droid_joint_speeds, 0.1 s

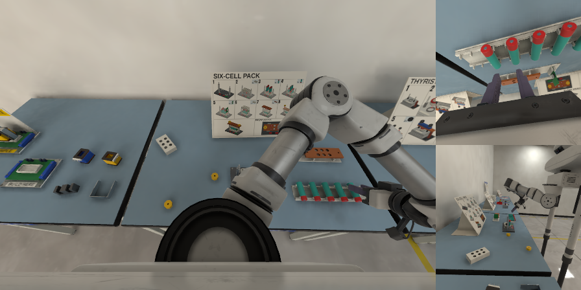R joints 33 107 108 106 105 95 44, 437 -492 902, 61 -3 -79, 4 100 0, 32. Torso joints 627. Base. Head 0 53. Camera 244 0 1410, 60 0 -80, 0 -100 0

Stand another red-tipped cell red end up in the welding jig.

[0.34, -0.02, 0.23, -0.29, 0.12, 0.08, -0.06, 0.71, -0.001, 0.000, 0.000, 0.00, 0.00, 0.00]
